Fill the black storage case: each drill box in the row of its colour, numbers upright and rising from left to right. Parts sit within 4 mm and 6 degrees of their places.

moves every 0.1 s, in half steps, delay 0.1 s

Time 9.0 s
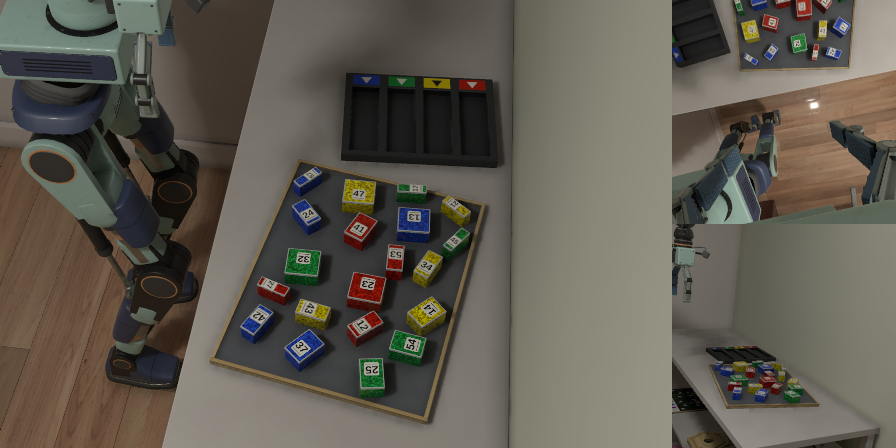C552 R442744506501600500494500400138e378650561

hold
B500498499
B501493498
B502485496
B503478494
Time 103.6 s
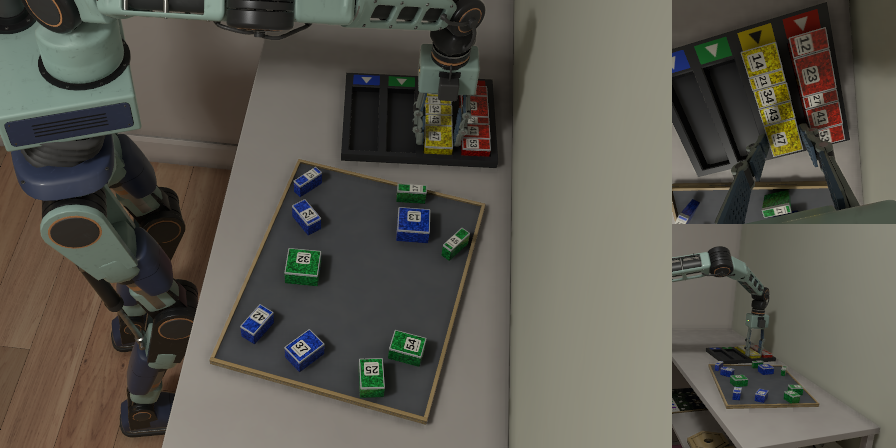C552 R553812545500600501600500495053e480708509

R500498500
R500486500
R499472496
R491456480500502500500
R482450460
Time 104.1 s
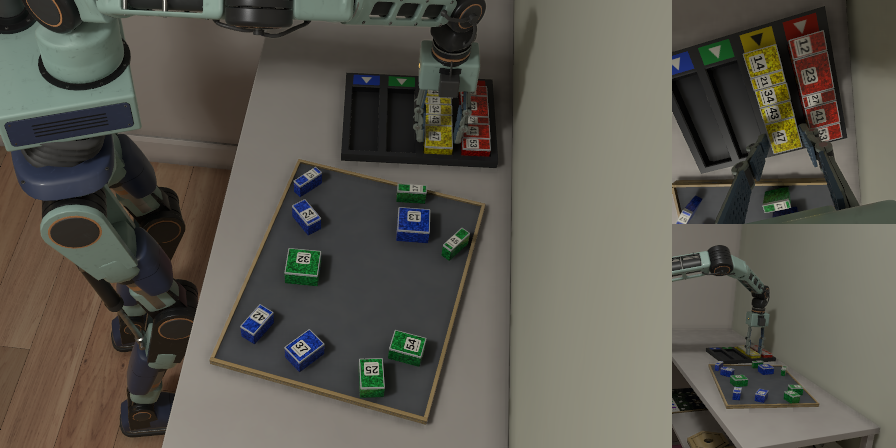C552 R553809545500600500600500495053e479707508

R471458436
R464474419501502502509
R462490414
R462502416
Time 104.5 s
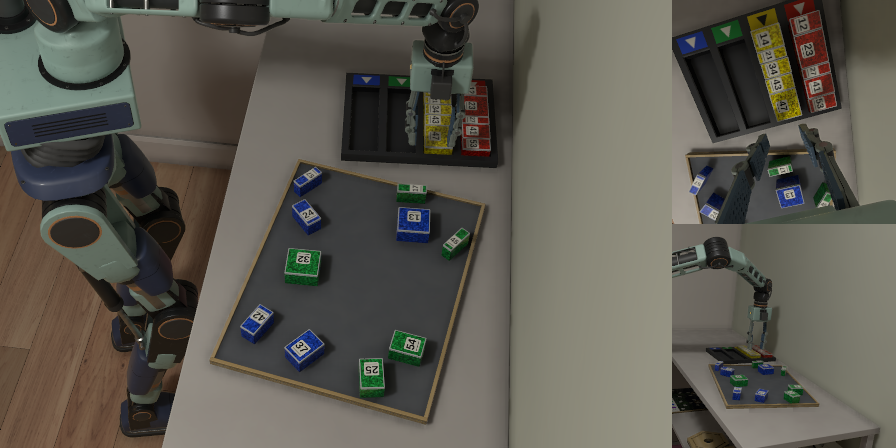C552 R547800532501600501600499493053e471700500

R466510427
R474512443
R484514467
R492514484498502501500
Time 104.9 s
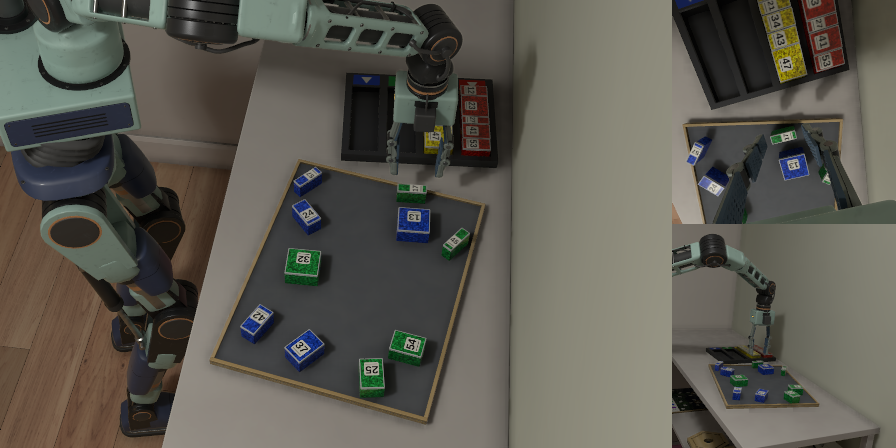C552 R541801516500600501600500493062e463698490

R498512494
R499506498
R500502500
hold
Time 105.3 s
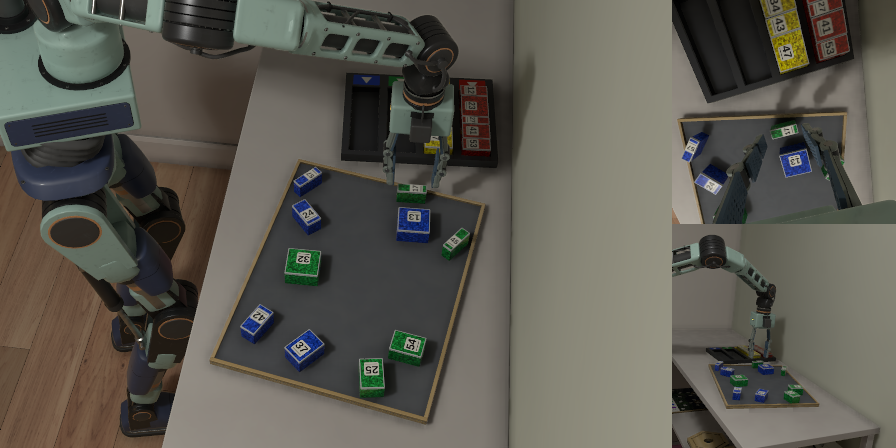C552 R540804514500600500600500492062e462699489

hold
R500514500e506502504
R500526500
R500530500
R499524498500500500492
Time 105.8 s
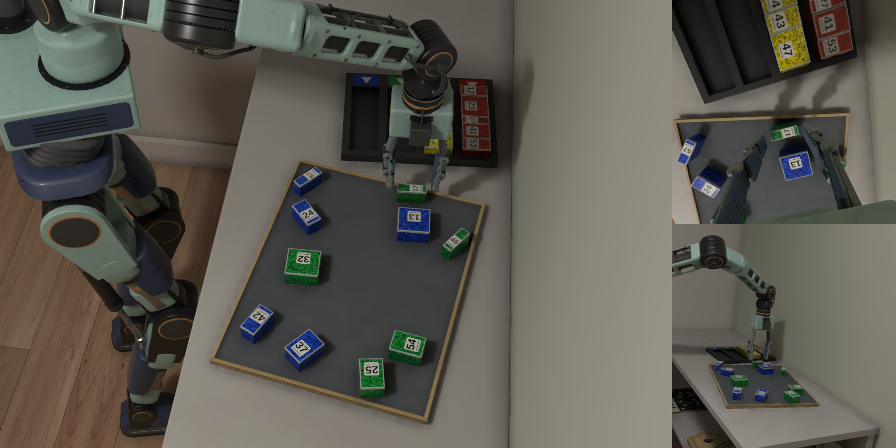C552 R539807514500600500600500492062e463700490

R502516499
R502510499
hold
hold
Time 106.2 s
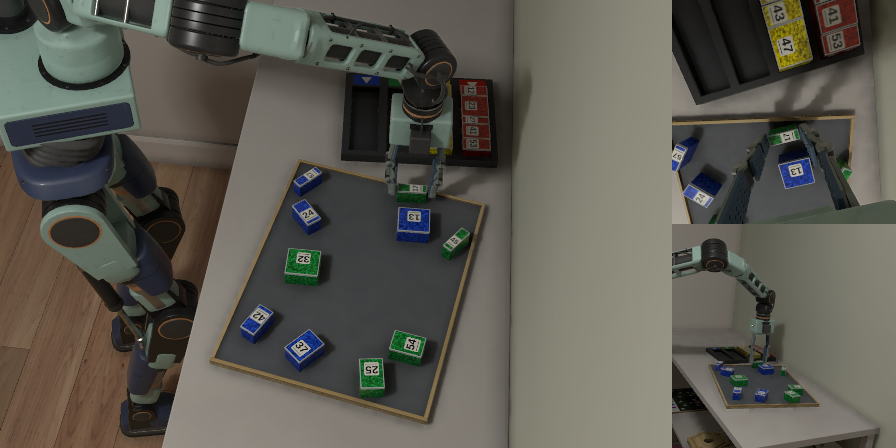C552 R540811514500600500600500492054e464702490

R498500501500500500489
hold
R500500500
hold
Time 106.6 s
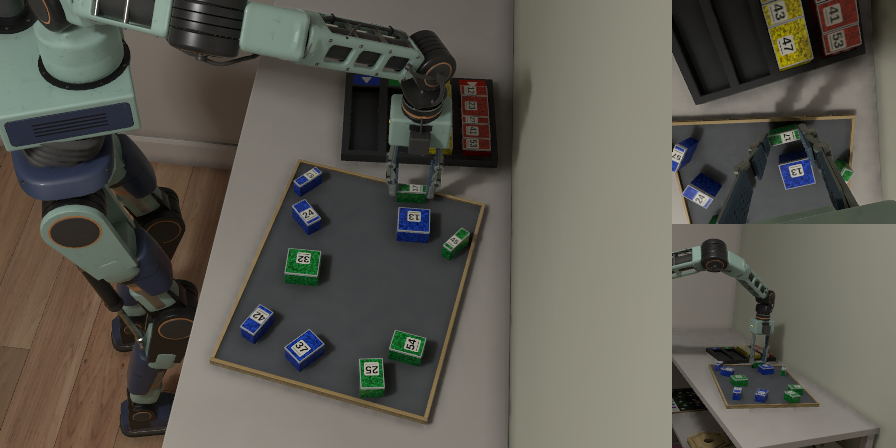C552 R540811514500600500600500492049e464702490

hold
hold
R500482500
R501464502
R500454506500508500500
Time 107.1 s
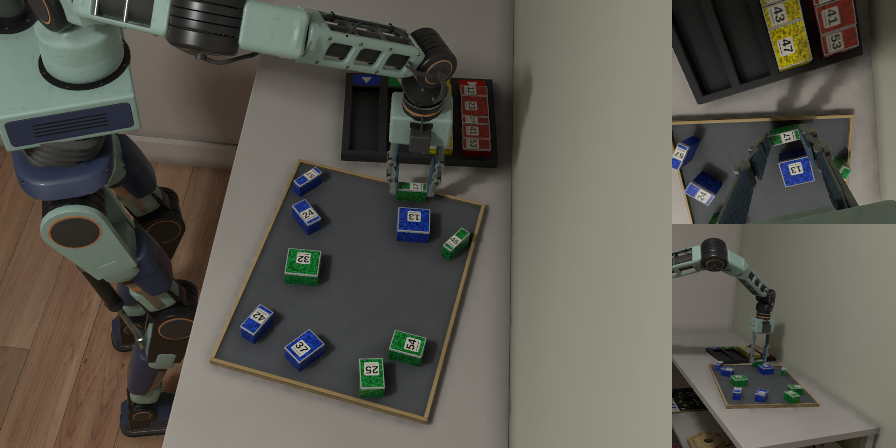C552 R540808514500600500600500492049e464702490

R500454513500518500500
R498462526500540500500
R500472542500560500500
R501482551500570500500
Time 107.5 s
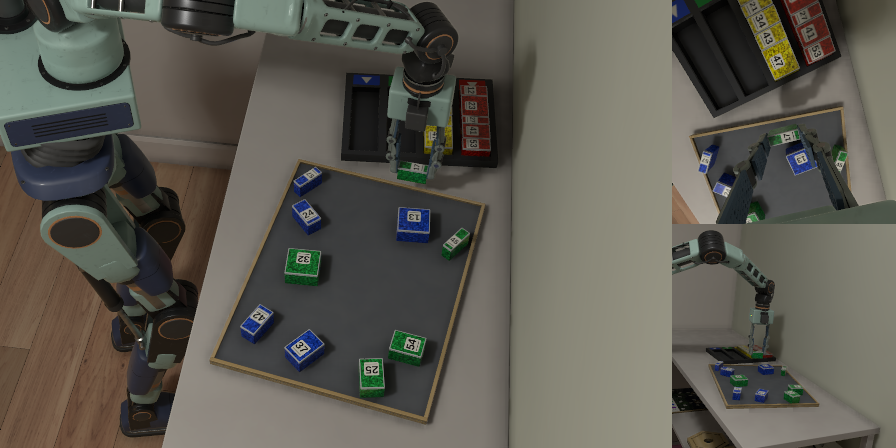C552 R539799518500600500596500471049e462696492

R499488553500572500500e512468542
R499492551502572499500e512470542
R499494551502574499500e513484531
R501496551500574500500e512494521
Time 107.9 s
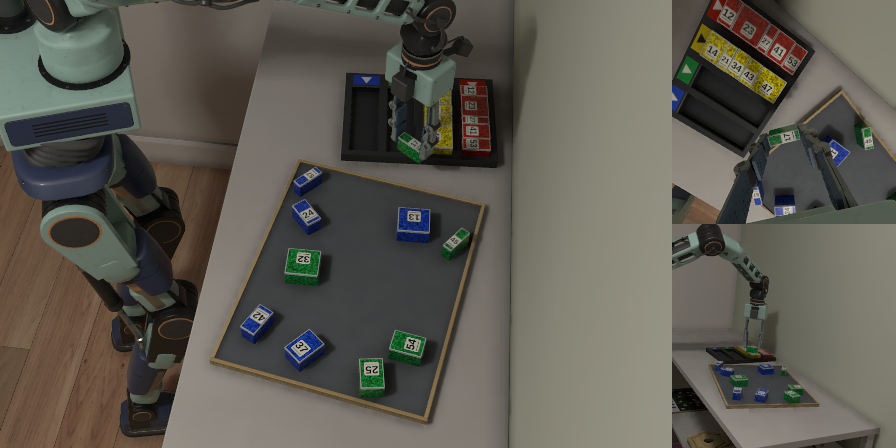C552 R539797529501600500567500426049e464689500

R501498551500574500500e513500519
R499500553500574500500e514500521
R499500551502572499500e513496525
R501500552502574499500e514500523
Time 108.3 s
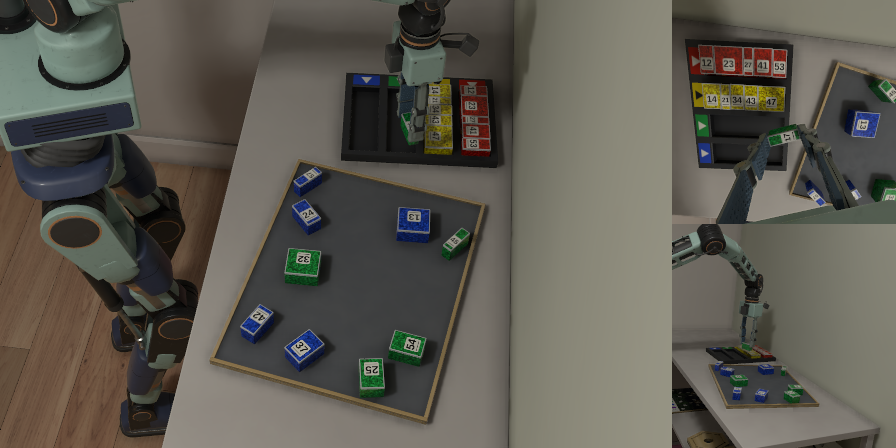C552 R539797541500600500519500402049e467688505

R501500551500574500500e514500523
R499500551500574500500e515504520
R499500553500576500500e514502523
R499500551502574499500e514506521
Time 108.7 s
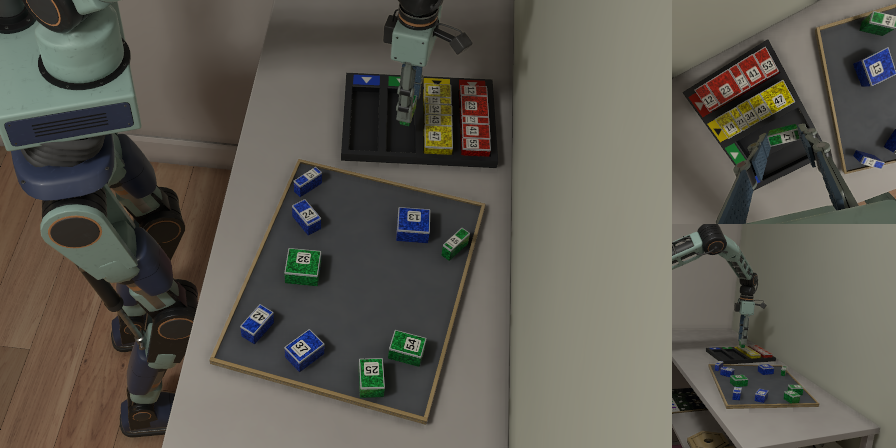C552 R539797552500600500464500407049e470688510

R499500551502574499500e514510516
R499502551500574500500e517512518
R499504553500574500500e518512521
R501506551500574500500e517510526
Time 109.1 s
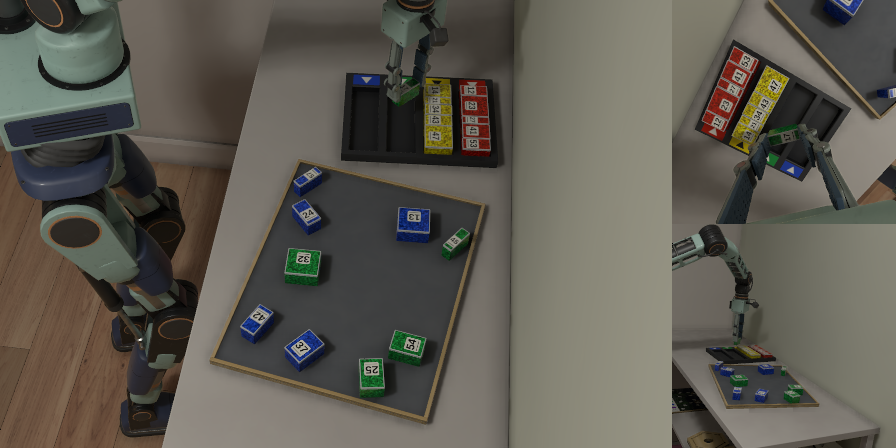C552 R538797563500600500420500440049e473690515

R501508551502572499500e517512524
R499512551502572499500e519514523
R499514545500564500500e517518519
R500516532500544500500e515518512
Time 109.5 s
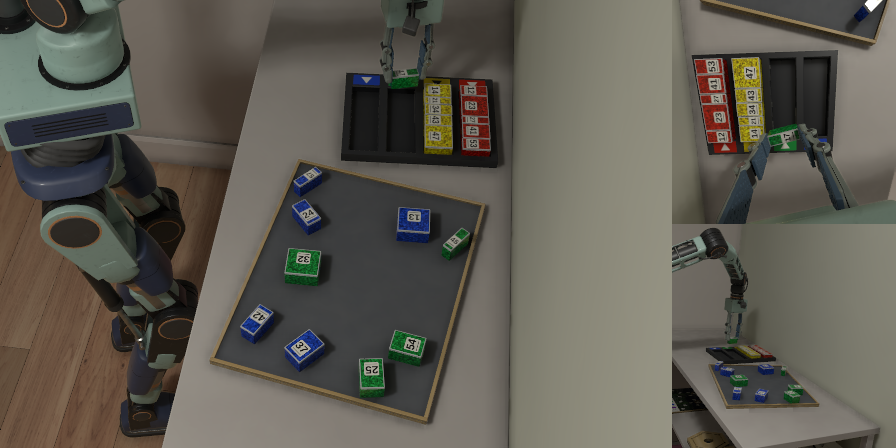C552 R538799574500600501401500488049e477692520

R499516515500524500500e510516503
R499512504e506512498
R500506500
R500502500
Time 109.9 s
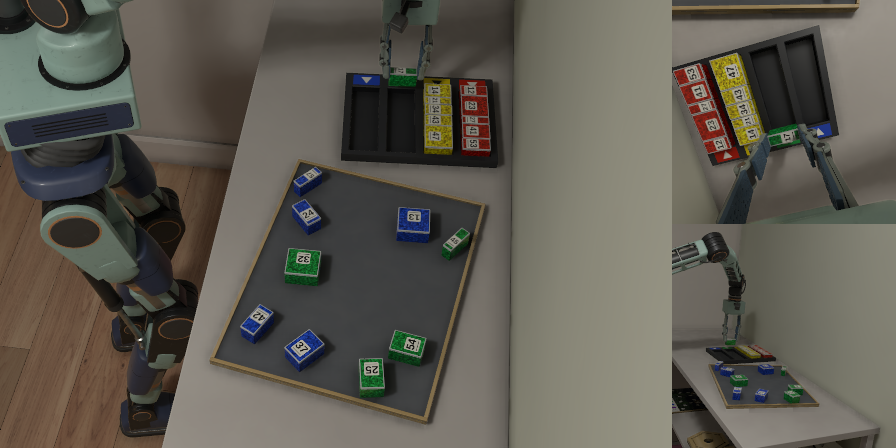C552 R538802577500600500400500505049e480696522

R500502500500502500500
hold
hold
hold
R498506501
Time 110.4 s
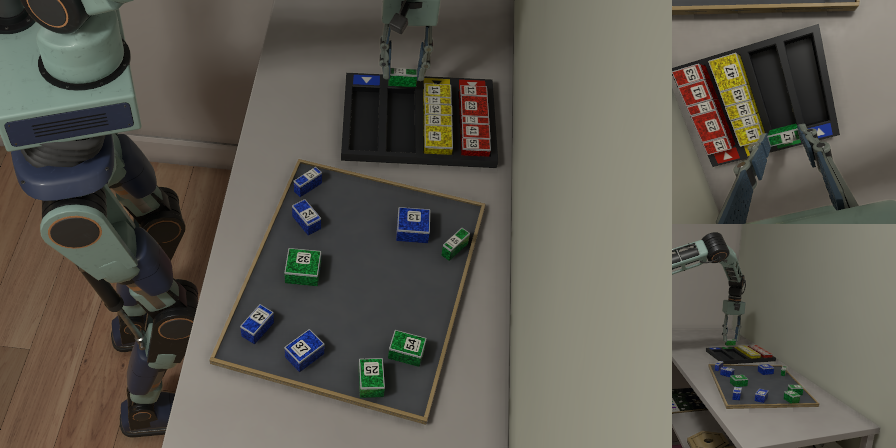C552 R538802577500600500400500506049e480696522

R499512503
R499522503
R501526502
R500528500
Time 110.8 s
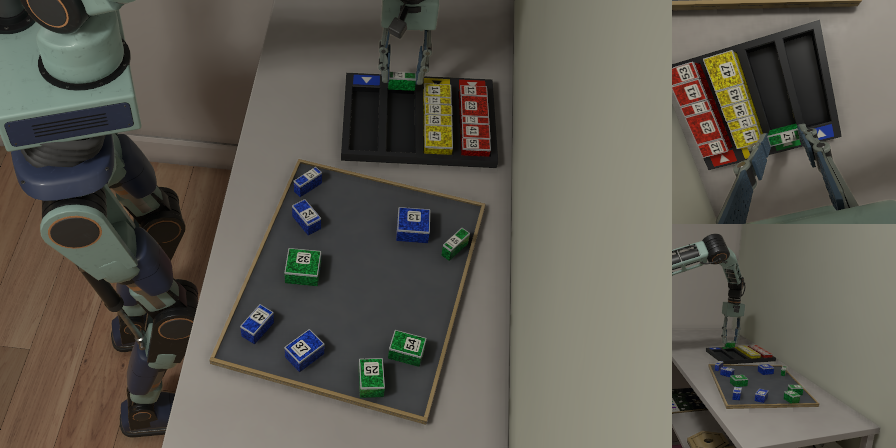C552 R538806578499600500400499506049e481697522

R500526500
R500522500
R500518500502500499500
R500510500
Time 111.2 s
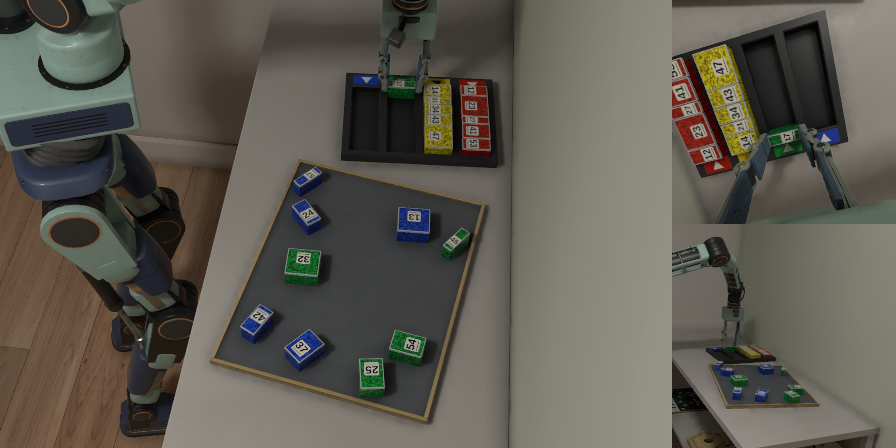C552 R538811578500600500400500506049e482700523

hold
hold
R500502500498500501510
R500502500500500500505
hold
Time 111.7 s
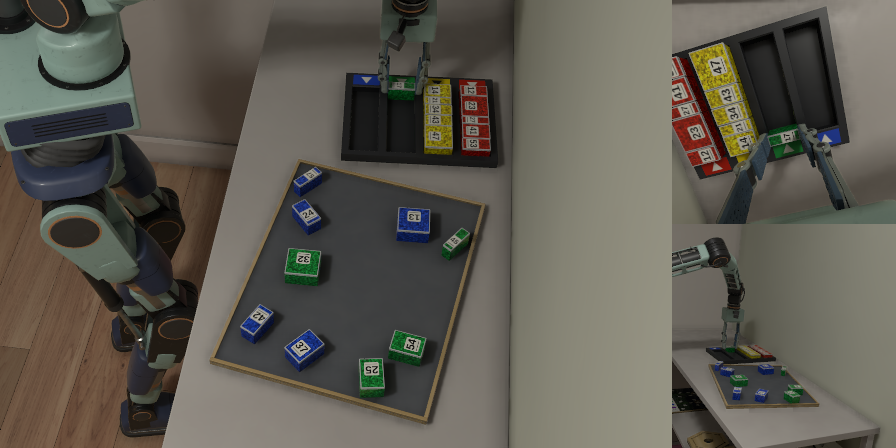C552 R538812578500600501400500506050e482701523

R500498500
R500490500
R500478500
R499462485500504500500
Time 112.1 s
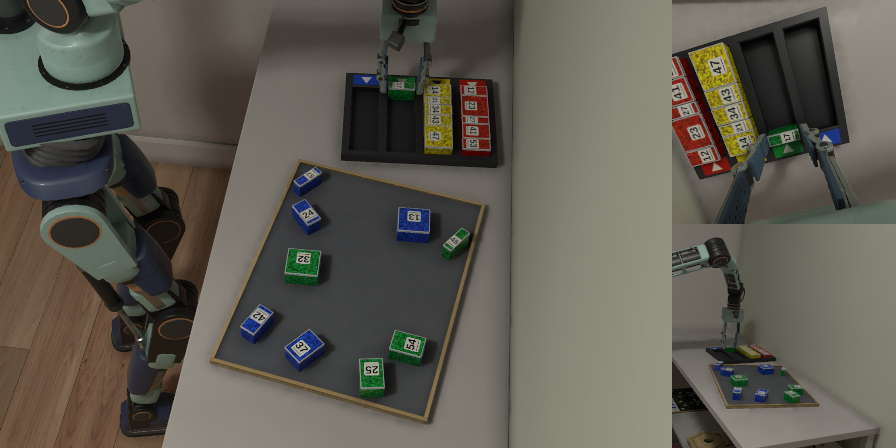C552 R538811578500600501400500506054e482700522

R495450460500512500500
R491452431500520500500
R488464409500526500500
R486482399501528502508
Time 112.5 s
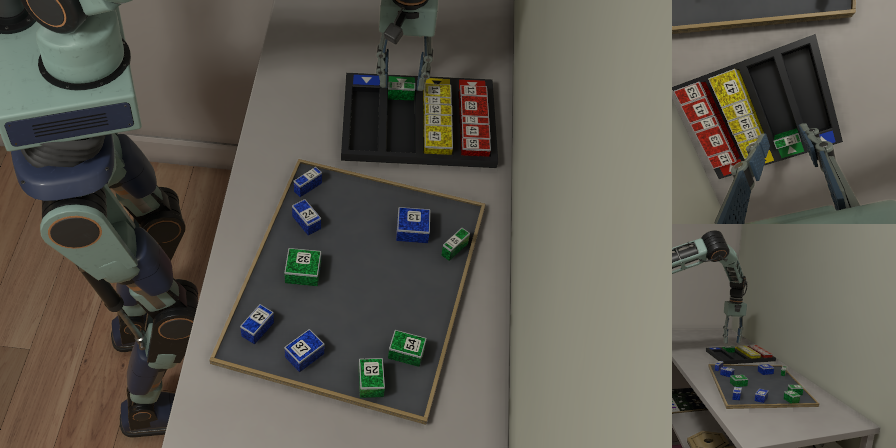C552 R537802570501600501401500514054e477693517

R487494395501530502500
R487498395499530503500
R486500393498530501500
R485502395500528500500
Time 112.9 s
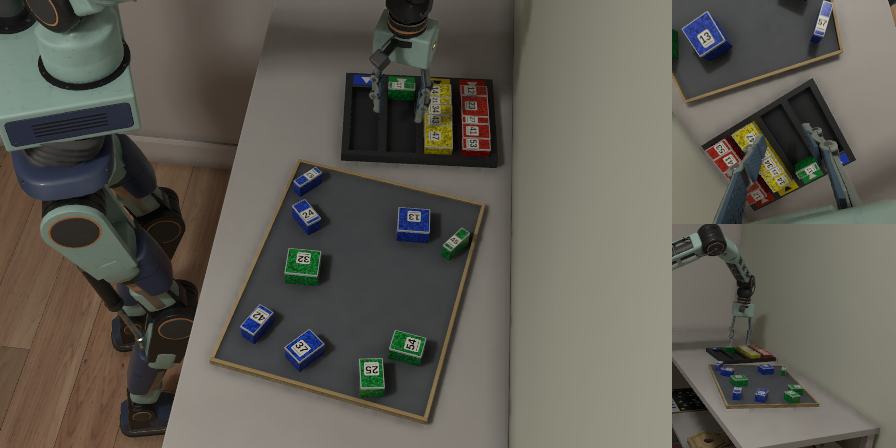C552 R534799547500600501406500535062e468689505

R487500395500528500500
R487500395498528501500
R488500396498530501500
R488500396500530500500
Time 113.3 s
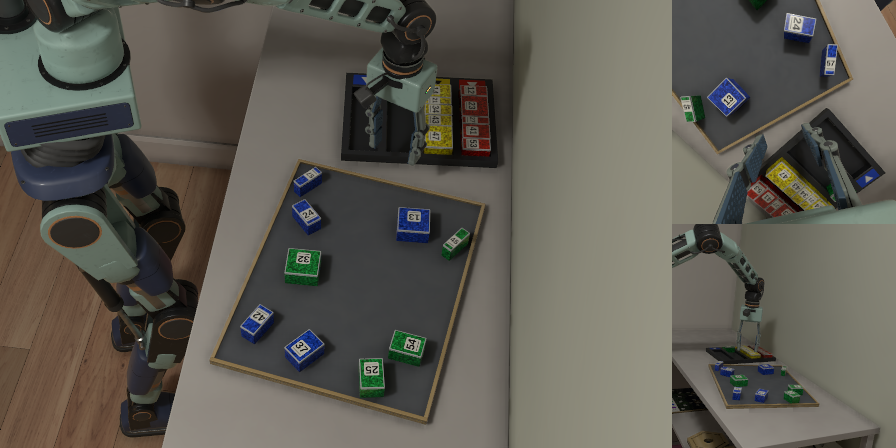C552 R532799524501600501416500555062e459687496

R486500393500530500500
R486500393500530500500
R486500393498530501500
R487500395498528501500
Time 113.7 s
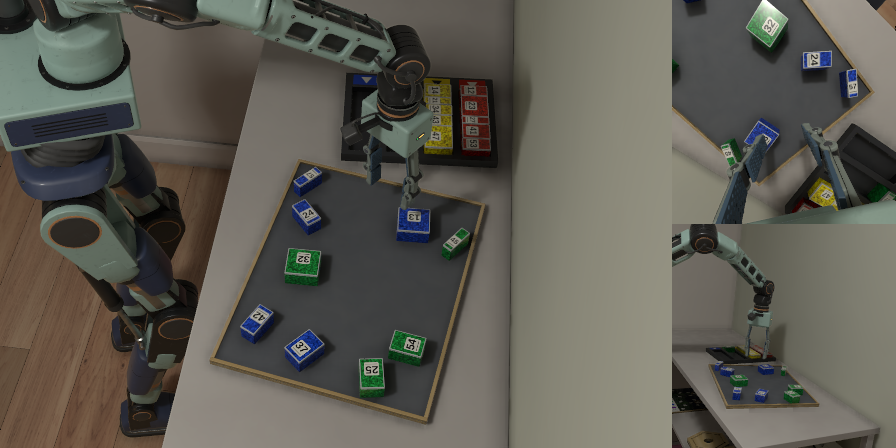C552 R529799501501600501431500572062e452687489

R488500396500528500500
R487500395500530500500
R485500395498530501500
R485500395498530501500
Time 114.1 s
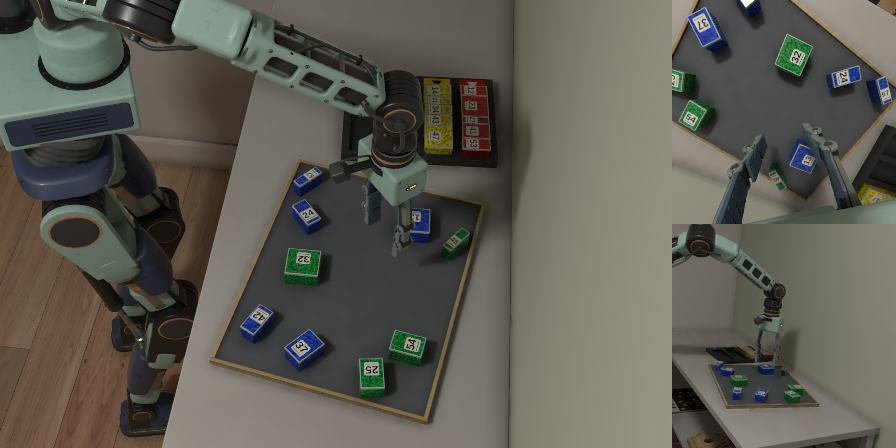C552 R527799478501600501448499585062e447690483

R487500395498528501500e485536469
R487502395500528500500e486546465
R487502395500530500500e492544471
R487502395498530501500
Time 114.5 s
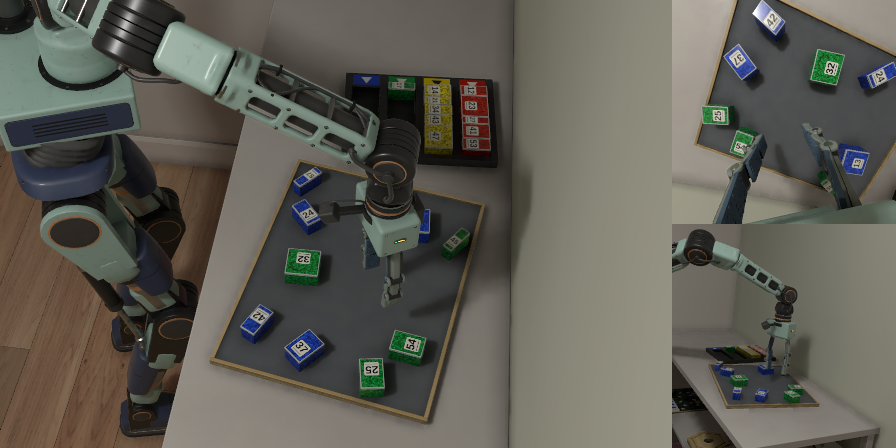C552 R524799455500600501468499595062e444698476

R488504398498528501500
R489508407497526499500
R491514419497522499500
R493516443498516501500
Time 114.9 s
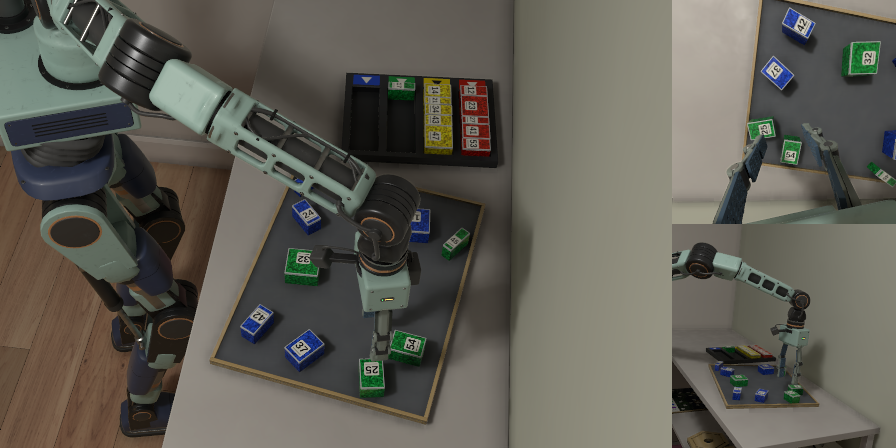C552 R521800433500600501489499599062e446708472

R498516469498508501500
R500514487
R501510496
hold
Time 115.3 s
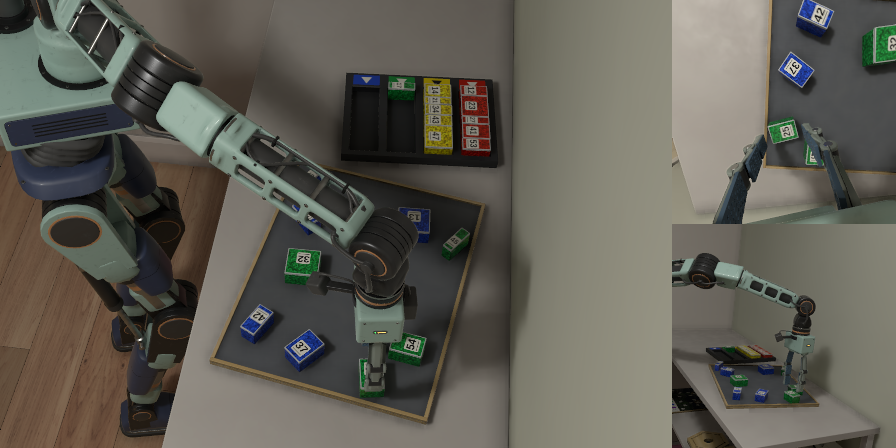C552 R520804425500600501497499600062e448715472

hold
R500500500
R500500500500502500500
hold
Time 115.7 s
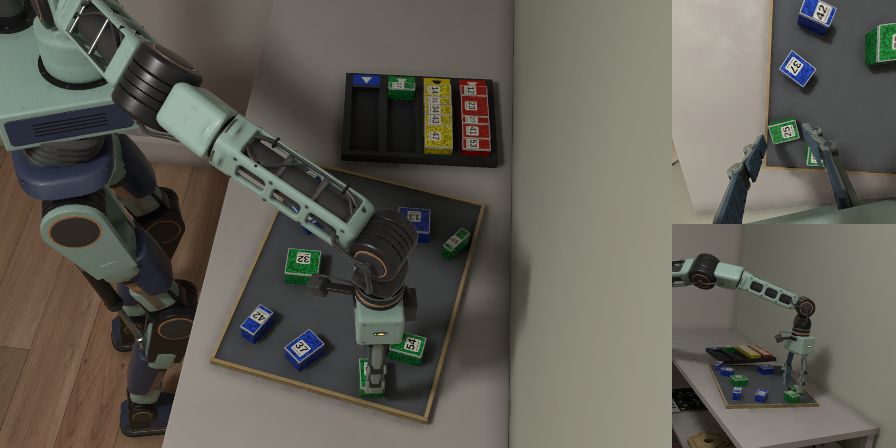C552 R520804424500600501497499600062e448715472

R500500500
hold
R500506500
R500518500
R501526502
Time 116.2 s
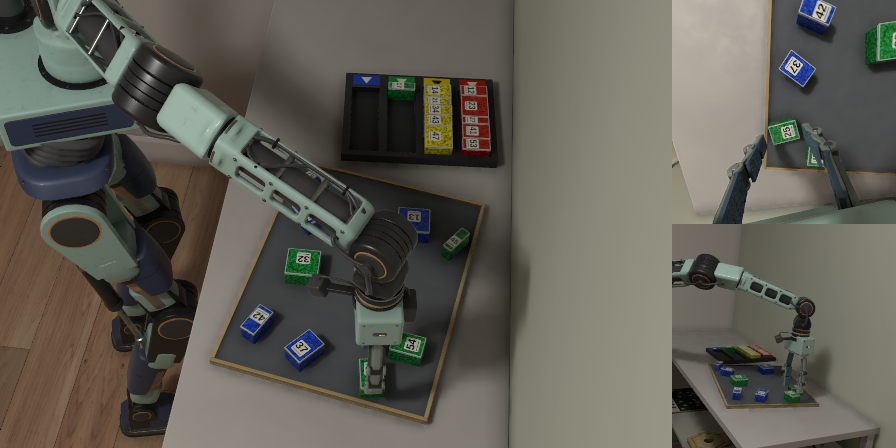C552 R520805424500600501498499600062e448715472

R501528502
R500522500499500498492
R501514497
hold
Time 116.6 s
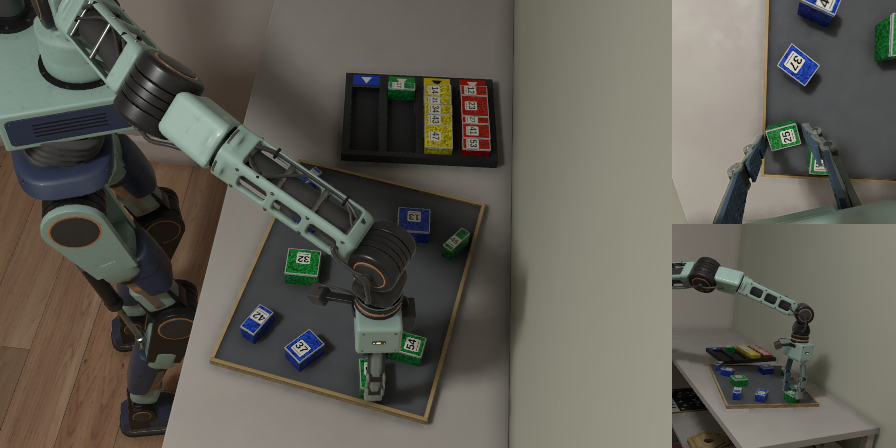C552 R520810424501600501498499600059e449718471

R501502502
R501500502500500500489
hold
hold
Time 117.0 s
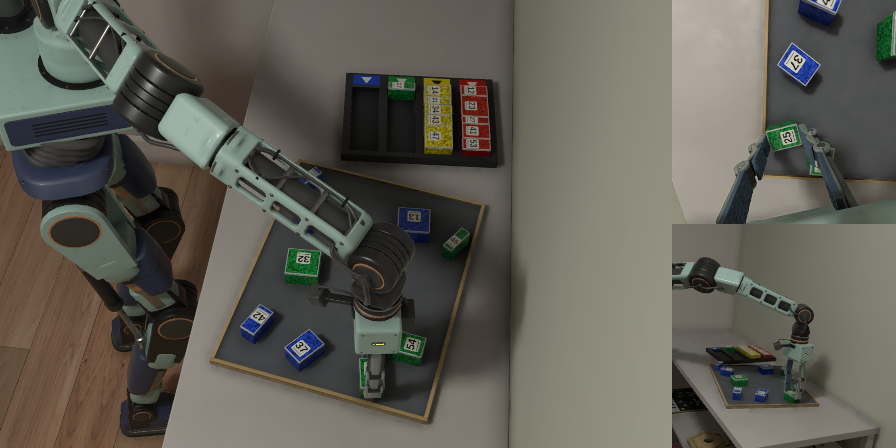C552 R520811424501600500498500600049e448718471

R500500500
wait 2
R500484500
R499464503
R502446518500494500500
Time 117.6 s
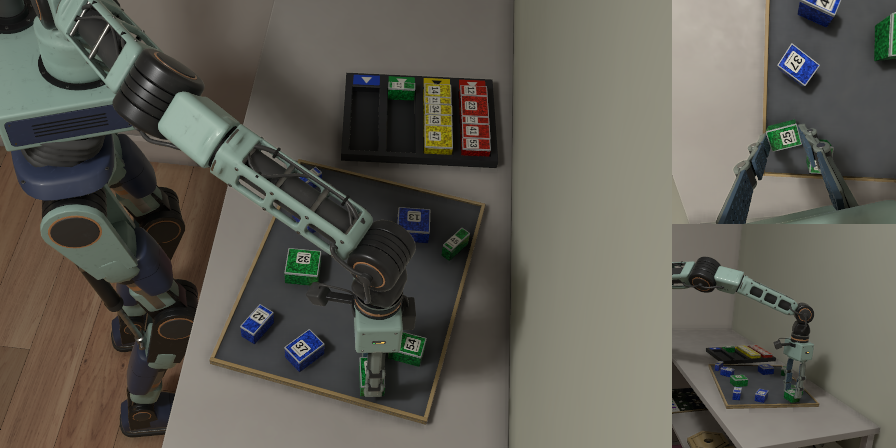C552 R520809424501600500498500600049e448718471

R506440542501488502500
R510450573501480502500
R512470597500472500500
R512488608500468500500
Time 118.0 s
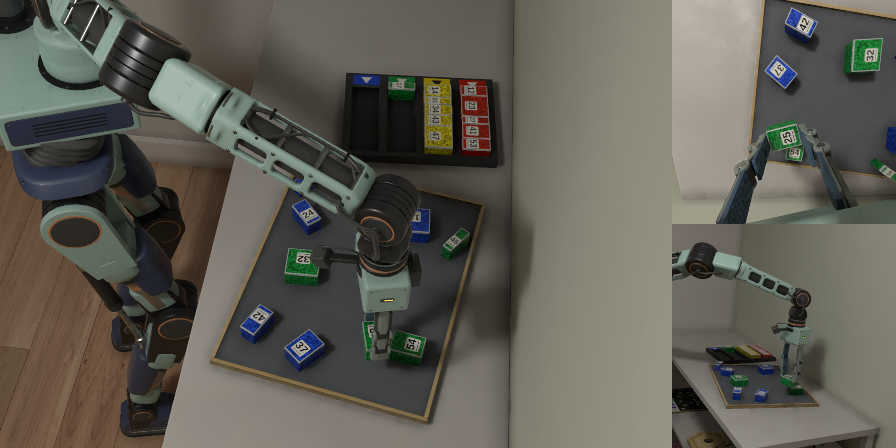C552 R522798436501600500486500599049e445707473

R513496612503468501500
R515498611503468501500
R515500611502466499500
R514500609502468499500
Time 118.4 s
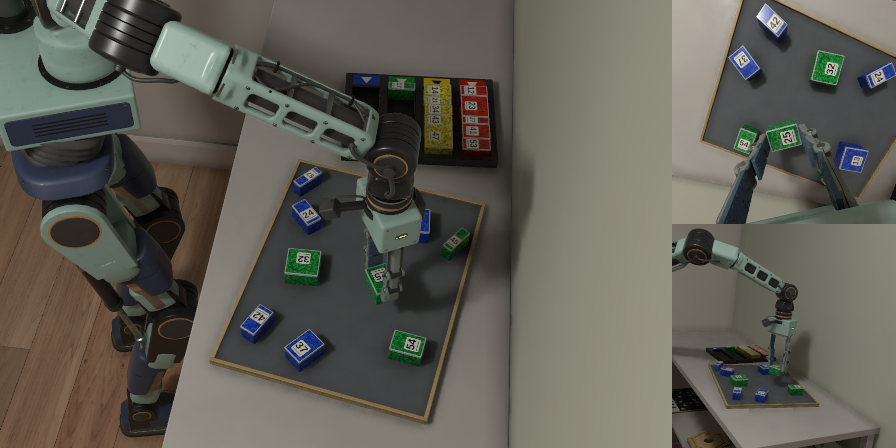C552 R525797460500600500462500593049e444696476

R515500611503468501500
R514500609501468502500
R514500609500468500500
R514500609502468499500
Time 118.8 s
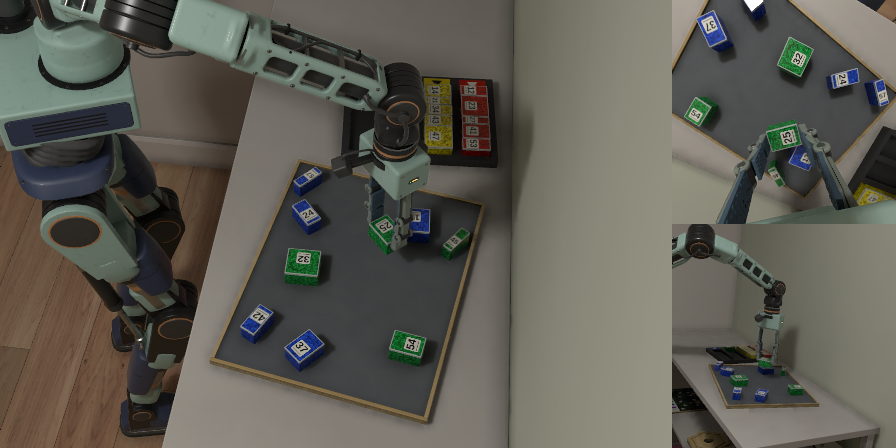C552 R527797484500600500441500581049e446691481

R514500609503468501500
R513500612501466502500
R513500612500466500500
R515498611502468499500
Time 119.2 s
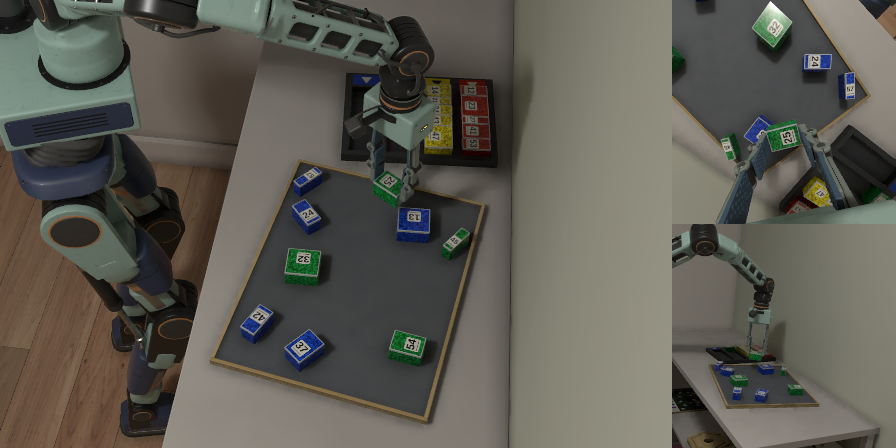C552 R530797508500600500423500564049e452689488

R515500611502468499500
R514500609502468499500
R516500613502468499500
R514500609500468500500
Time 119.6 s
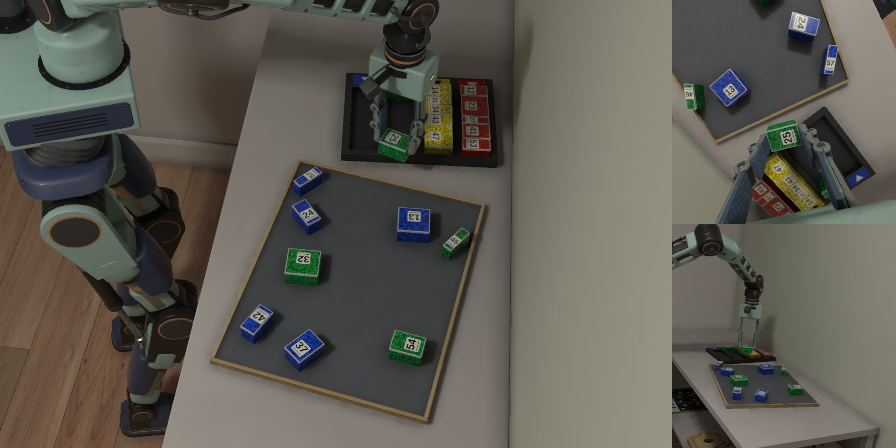C552 R533797532500600501410500543049e460689495

R514500609500468500500
R514502609500468500500
R516506607502468499500
R513512593502472499500
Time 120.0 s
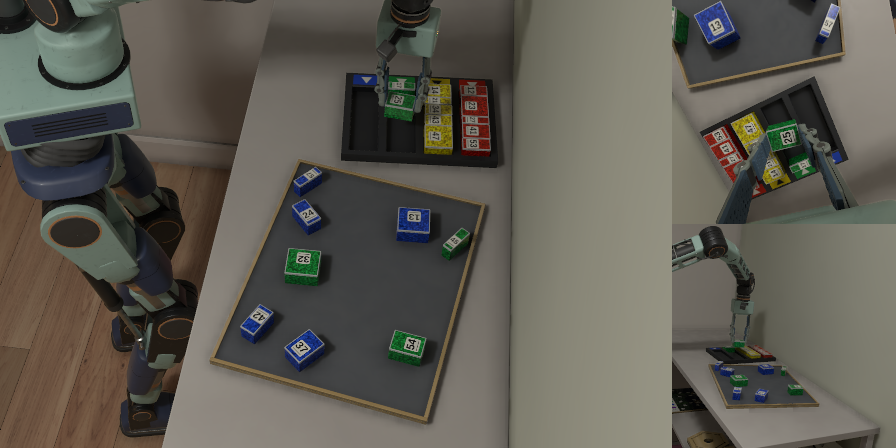C552 R536797556500600500402499520049e470691506

R510516573502478499500
R506520547502486499500
R504518524
R501512508500498500500
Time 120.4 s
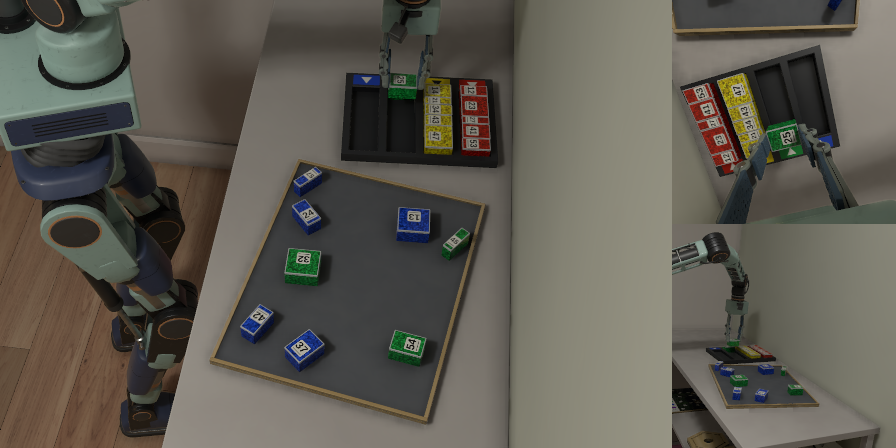C552 R538801570499600501400499506049e477696515

R501506502
hold
hold
hold
R500506500
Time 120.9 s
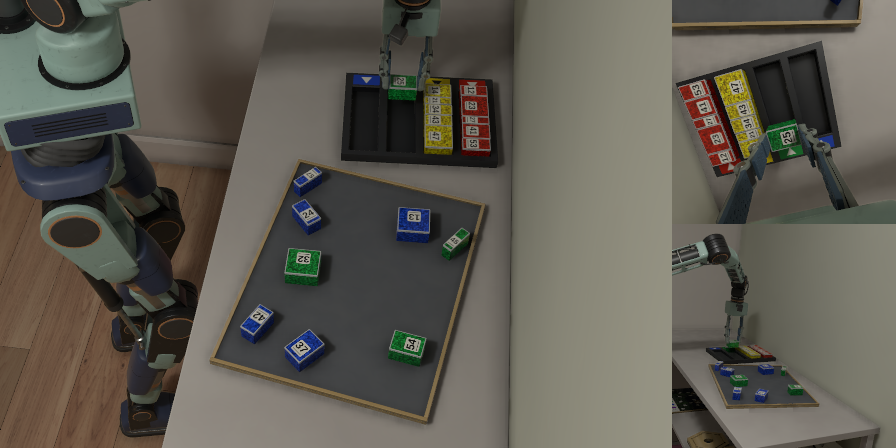C552 R538802571499600501400499505049e478697516

R500514500
R500522500
R500528500
R500528500
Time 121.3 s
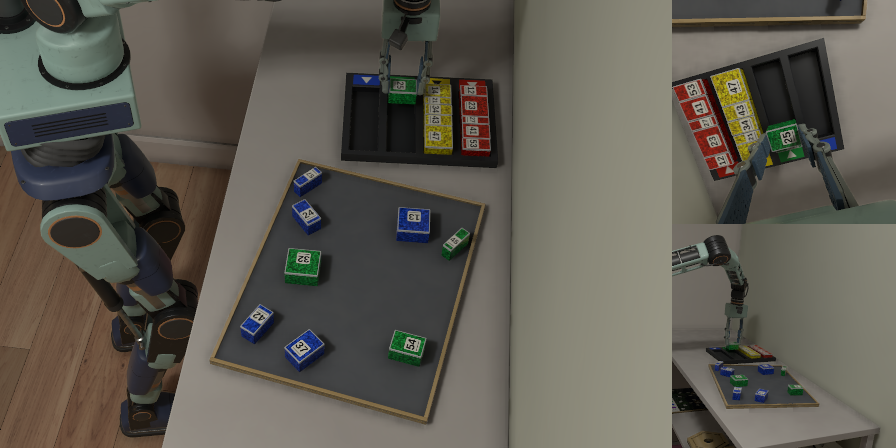C552 R538806571499600501400499505049e479699516

R499526503
R499522503
R500518500
hold
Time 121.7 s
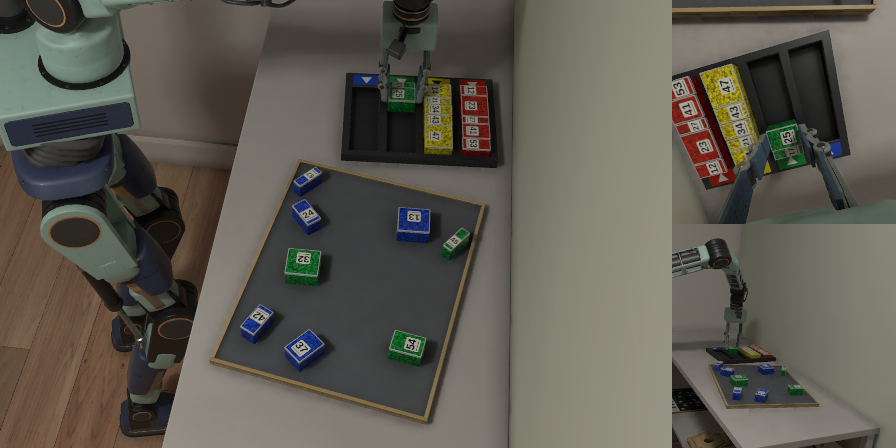C552 R538811571499600501400499505049e480701516

hold
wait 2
R500502500500500500510
R500502500500500500505
hold
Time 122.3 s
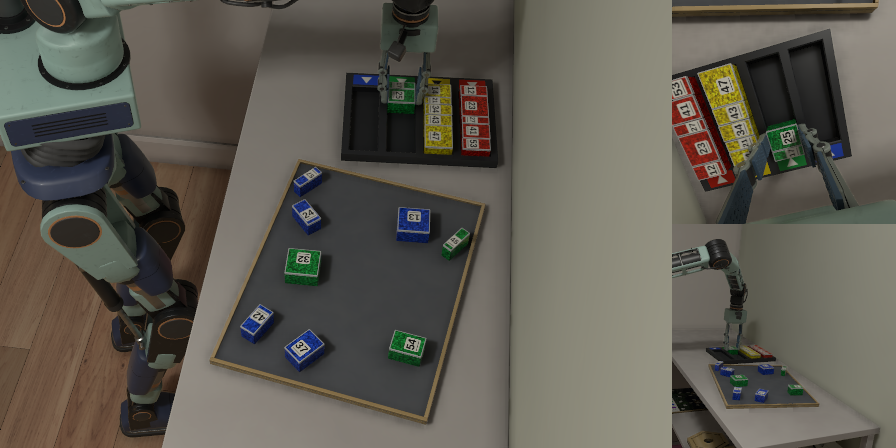C552 R538812571499600501400499505052e481702516

hold
R500492500
R500478500
R494462487499494498500
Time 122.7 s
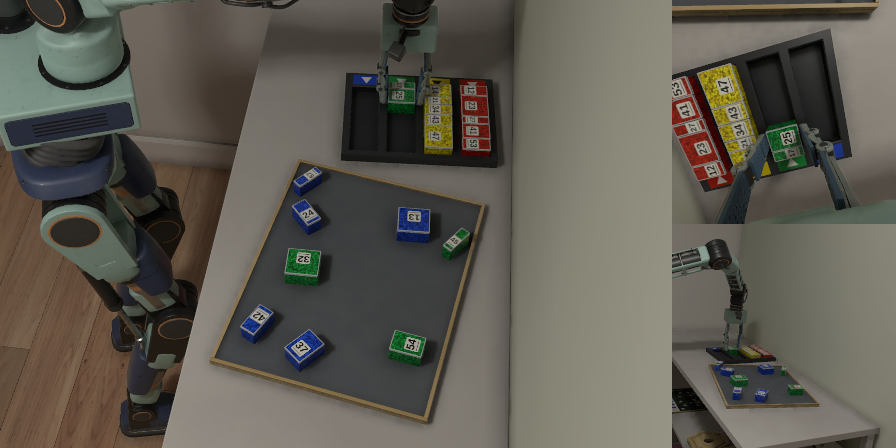C552 R538811571499600501400499505054e481702516

R484450465500484500500
R473448440500472500500
R464464419500464500500
R456480409501458502508
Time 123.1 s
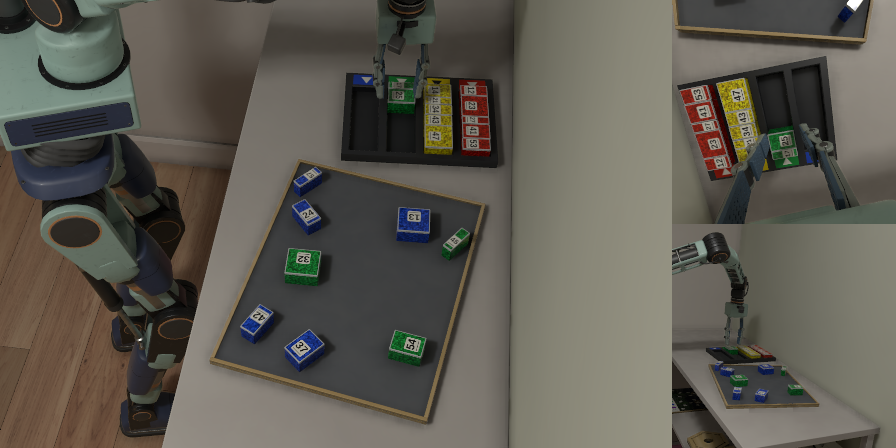C552 R535802564500600500400500494054e475695510

R455492406501456502500
R455498406501458502500
R457500407500458500500e439502432
R457500405500456500500
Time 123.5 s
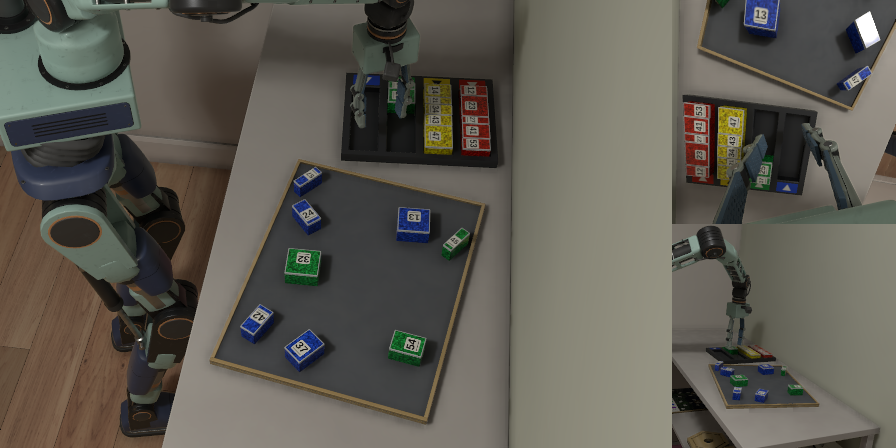C552 R525799544500600501407501463062e462691495

R454502404499456503500
R455500406499458503500
R454500404498456501500
R455500406500456500500
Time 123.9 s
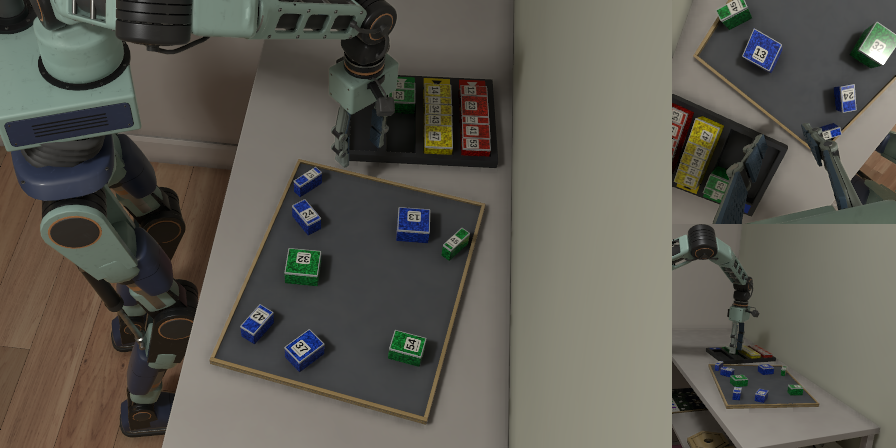C552 R516799523500600501424501435062e447692481

R455502407500456500500
R455502406498456501500
R455500406498458501500e431518465
R457502405499458503500
